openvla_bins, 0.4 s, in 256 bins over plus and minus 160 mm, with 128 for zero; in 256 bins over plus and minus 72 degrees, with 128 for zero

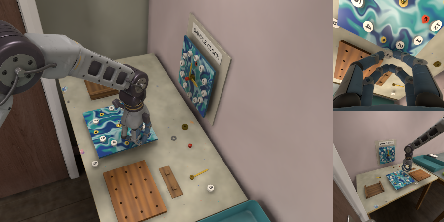R -97 93 1058, 2 72 69, 56 -58 59, 16, tips 18 -16 146, 18 17 146, -18 6 146, -18 -4 146. Base. Camera 1723, 7 -68 -73

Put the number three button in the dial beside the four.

118 130 133 129 122 120 4 128 128 128 128 128 128 128 128 128 128 128 128 128 128 128
